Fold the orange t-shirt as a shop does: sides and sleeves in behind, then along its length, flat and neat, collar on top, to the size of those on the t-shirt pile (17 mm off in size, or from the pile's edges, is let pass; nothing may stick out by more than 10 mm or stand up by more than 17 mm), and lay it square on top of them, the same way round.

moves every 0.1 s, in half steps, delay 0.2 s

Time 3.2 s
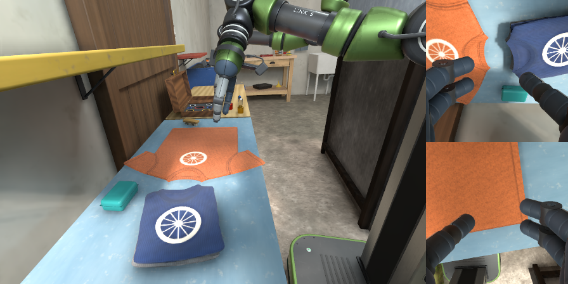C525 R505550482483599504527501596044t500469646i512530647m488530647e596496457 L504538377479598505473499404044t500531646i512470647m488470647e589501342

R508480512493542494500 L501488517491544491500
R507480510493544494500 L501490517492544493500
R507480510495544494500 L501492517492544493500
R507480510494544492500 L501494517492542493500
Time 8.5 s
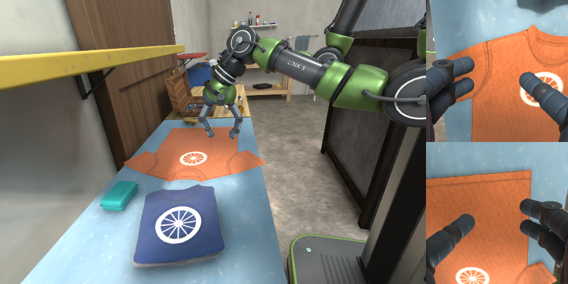C525 R509562491500600500600500491044t500469646i512530647m488530647e603525452 L505562394500600500400500509044t500531646i512470647m488470647e590527342

R501548497e498550501 L502548499e500550500
R501546497e498550501 L501548497e498550501
R502548499e498550501 L501548497e500550500
R502546499e498550501 L501548497e500550500
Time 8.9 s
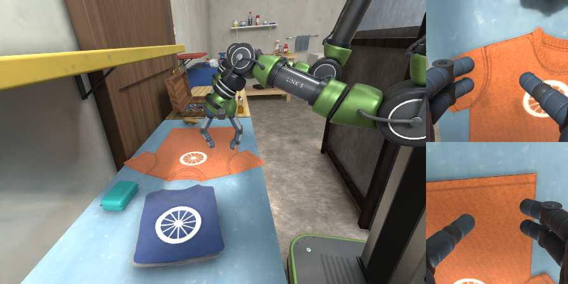C525 R509571491500600500600500491044t500469646i512530647m488530647e603534452 L505571394500600500400500509044t500531646i512470647m488470647e590536342

R502542499e496550502 L502542499e498550501
R502530499e495544503 L502532499e496546502
R502516499 Le496530502
hold
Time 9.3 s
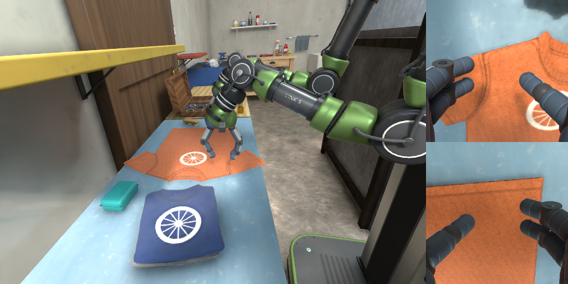C525 R509579491500600500600500491044t500469646i512530647m488530647e603542452 L505579394500600500400500509044t500531646i512470647m488470647e589545342

hold
hold
hold
R501502497 L500504500
R499506498 L496506502
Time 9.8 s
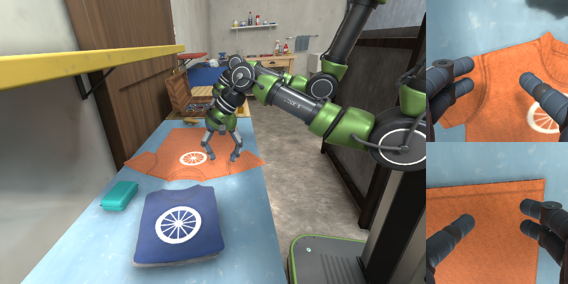C525 R509579491500600500600500491044t500469646i512530647m488530647e603544452 L505579394500600500400500509044t500531646i512470647m488470647e589546343

R499512498 L490510502
R497516499 L486516504
R496520500 L483522506
R496522500 L481524507
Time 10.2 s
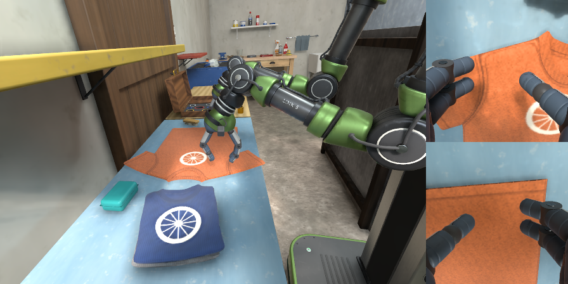C525 R509581491500600500600500491044t500469646i512530647m488530647e603544452 L503581394500600499400500509044t500531646i512470647m488470647e588546343

R496524500 L479526508501500502500
R496526500 L481526507
R496526500 L484526508
R497526499500498500500 L489526505
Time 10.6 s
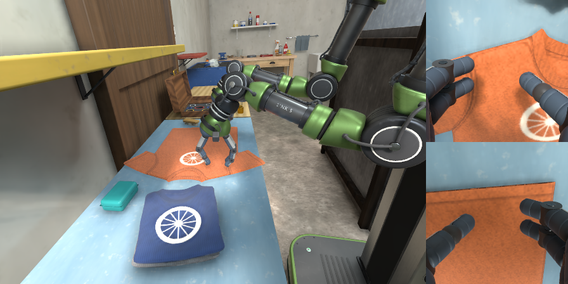C525 R508586491500600500600500491044t500469646i512530647m488530647e603544452 L499586396500600500400500508044t500531646i512470647m488470647e586546345

R500522500 L493524503
R502520499 L497520499
R502514499 L500514500
R502510499 L502510499
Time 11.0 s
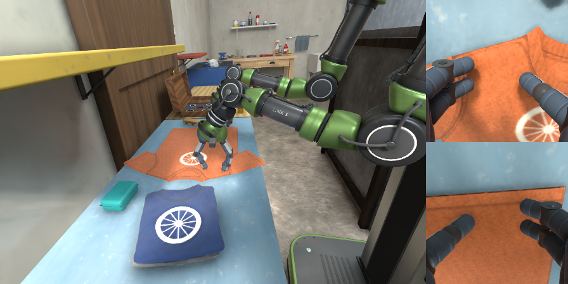C525 R507590491500600500600500492044t500469646i512530647m488530647e602544453 L498590397500600500400500509044t500531646i512470647m488470647e585546345

hold
hold
hold
R501500497
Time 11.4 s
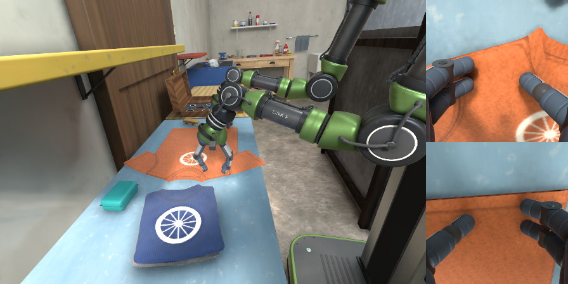C525 R507592491500600500600500492044t500469646i512530647m488530647e603544452 L498592397500600500400500508044t500531646i512470647m488470647e585546345

R501502497 L502502499
R501504497 L502506499
R502506499 L501508497
R502506499 L501508497
R502506499 L501508497
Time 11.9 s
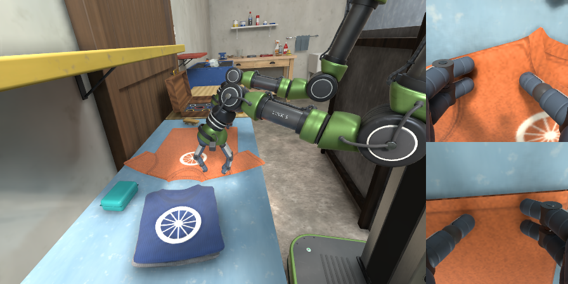C525 R507592491500600500600500492044t500469646i512530647m488530647e603544452 L498593397500600500400500509044t500531646i512470647m488470647e585546345

R502506499 L502508499
R502506499 L502508499
R502508499 L502510499
hold
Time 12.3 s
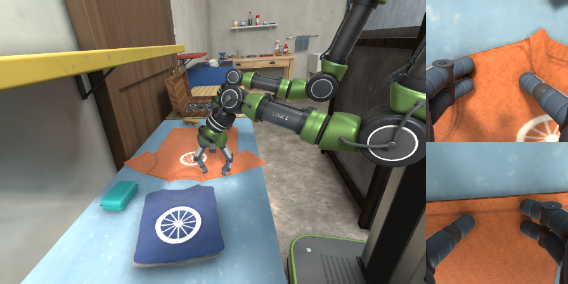C525 R507593491500600500600500492044t500469646i512530646m488530646e603544452 L498593397500600500400500509044t500531645i512470647m488470646e585546345

L502508499
R502504499 L502506499
hold
hold
Rt500499500 Lt500501500m500500501
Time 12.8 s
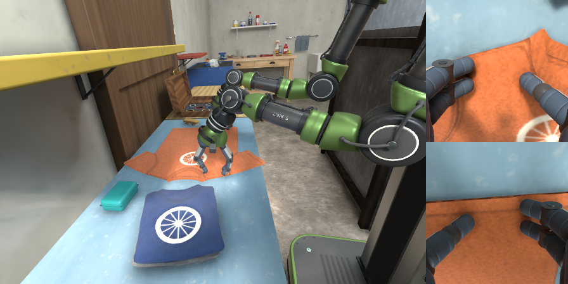C525 R507593491500600500600500492044t500469645i512530646m488530646e603544453 L498593397500600500400500509044t500531645i512470646m488470646e585545345

Rt500504500i500497501m500497501 Lt500496500i500504500m500503501
Rt500505500i500496500m500496500 Lt500495500i500505500m500504500
Ri500495500m500495500 Lm500505500
Rt500505500i500495500m500495500 L501506497500500500500t500495500i500505500m500505500
Rt500505500i500495500m500495500 Lt500495500i500505500
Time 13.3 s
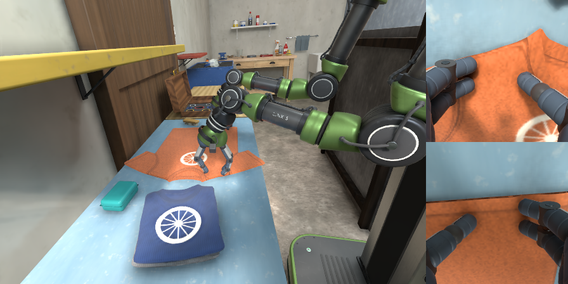C525 R507593491500600500600500492038t500472645i512528646m488528646e603544452 L498593397500600500400500509038t500528645i512473646m488472646e585546345

Rt500505500i500496500m500496500 Lm500504500
Rt500505500i500496500m500495500 Lt500495500i500505500m500504500
Rt500505500i500496500 Li500505500m500504500
Rt500505500i500496500m500496500 L502506499t500496500m500504500
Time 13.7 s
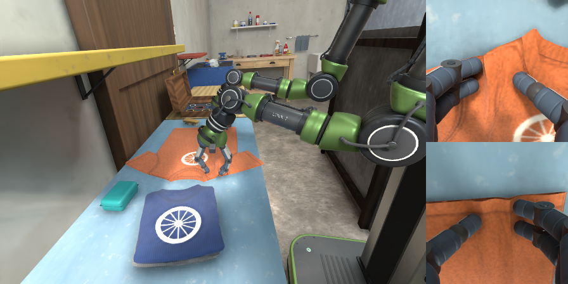C525 R507593491500600500600500492029t500477645i512523646m488523646e603544452 L497594397499600500400499509029t500524645i512478646m488476646e585546345

R502506499t500505500i500496500m500496500 Lt500496500i500505500m500504500
Rt500505500i500496500m500496500 Lt500496500i500505500
R502504499t500505500i500496500m500496500 L504508498t500496500m500503501
Rt500505500i500496500m500496500 Lt500496500i500505500m500503501
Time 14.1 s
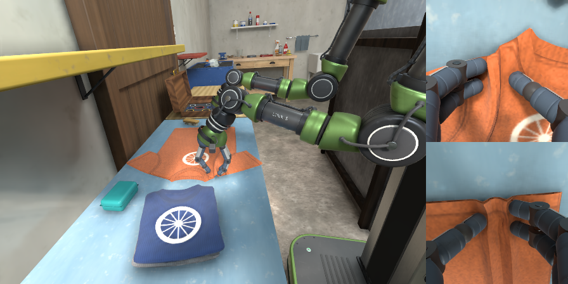C525 R507593491500600500600500492019t500482645i512519646m488519646e603544452 L497594397499600500400499509020t500519645i512483646m488480646e585546345

Rt500505500i500496500m500496500 L504506498t500496500i500505500m500504500
Rt500505500i500496500m500496500 Lt500496500m500504500
R502506499t500505500m500496500 Lt500496500i500505500m500504500
Rt500504500i500496500m500496500 Lt500496500i500505500
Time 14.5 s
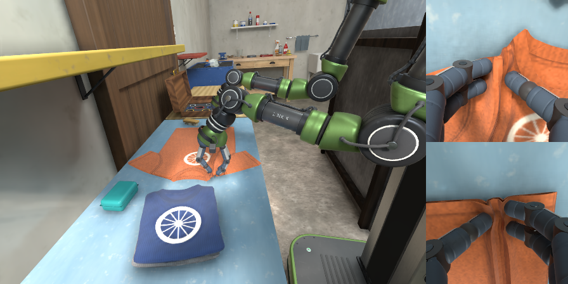C525 R507593491500600500600500492010t500488645i512514646m488515646e603544453 L497594397499600500400499509012t500515645i512488646m488484646e585546345

Rt500504500m500496500 Lt500496500i500505500m500504500
R504504498t500504500i500496500m500496500 L504508498t500496501i500505500
Rt500505500m500496500 Lt500496501i500505500m500504501
Rt500499500i500496500m500495500 Lt500501500i500505500
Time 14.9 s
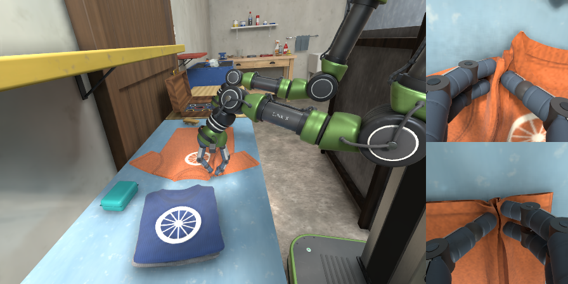C525 R507593491500600500600500492003t500491645i512512646m488512646e602544453 L497593397499600500400499509004t500512645i512492647m488488646e585546345

Ri500495500m500495500 L504508498i500506499m500504500
Rm500494500 Li500507499m500506499
Ri500495500m500494500 L501506497m500505500
Ri500494500m500493500 Li500501499m500505500
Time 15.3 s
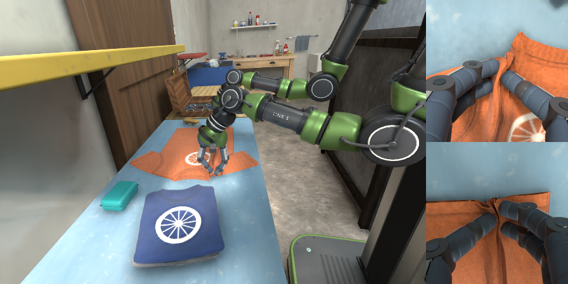C525 R507593491500600500600500492002t500490646i512509647m488509647e603544452 L498593397499600500400499509003t500514646i512496647m488491646e585546345

Rm500499499 Lm500505500
Ri500493499 Lt500499500m500506500
Rt500506498i500495498m500494498 Lm500503500
R502504499t500514494i500489495m500487495 L502508499t500491497i500508497m500506497
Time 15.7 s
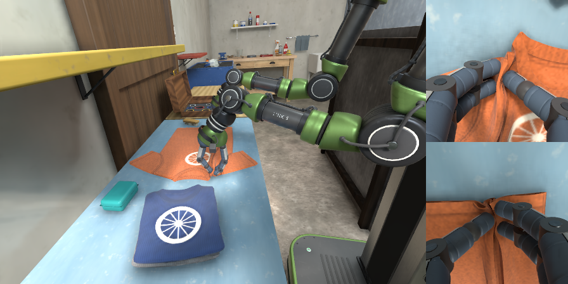C525 R507593491500600500600500492001t500489646i512506648m488507647e602544453 L498593397500600500400499509002t500514646i512495647m488495647e585546345

Rt500522488i500484491m500480491 Lt500482492i500515493m500513493
Rt500524487i500482490m500480490 L502506499t500476487i500520490m500518490
R502504499t500523487 Lt500477488
R502506499 Lm500517491
